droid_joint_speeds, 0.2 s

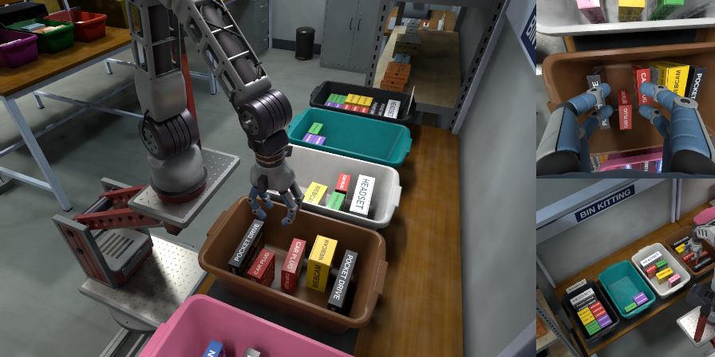R joints 18 4 131 4 41 -20, 635 -110 181, 10 2 -99, 99 -4 10, 40, tips 18 -28 147, 18 28 146, -18 28 147, -18 -28 147. Torso joints 448. Base. Camera 836 -613 731, -31 70 -64, 92 40 0

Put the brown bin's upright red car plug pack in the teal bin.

[0.42, 0.34, -0.35, -0.22, 0.23, -0.29, 0.68, 0.000, 0.000, 0.000, 0.000, 0.000, 0.000, 0.000, 0.000, 0.000, 0.000, 0.000, 0.000, 0.000, 0.000, 0.000, 0.00]
